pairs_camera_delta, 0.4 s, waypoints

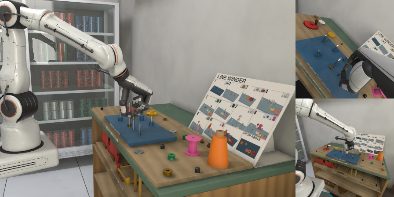R -57 80 1115, -2 98 20, 77 -11 63, 3, tips 25 48 155, 26 79 157, 10 64 89, -15 61 80, -31 59 72. Base. Camera 389, 2 -98 -20

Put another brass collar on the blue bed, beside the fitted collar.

position x=+0 y=+9 z=+1 rotation rx=-0.1 ry=+0.0 rz=+0.0 grip=-3 thumb thumb_x=+1 thumb_y=+7 thumb_z=-3 index index_x=+1 index_y=-6 index_z=-3 middle middle_x=+0 middle_y=+0 middle_z=+0 ring ring_x=+0 ring_y=+0 ring_z=+0 little little_x=+1 little_y=+0 little_z=+0 | base forward=+0 left=+0 turn_left=+0.0
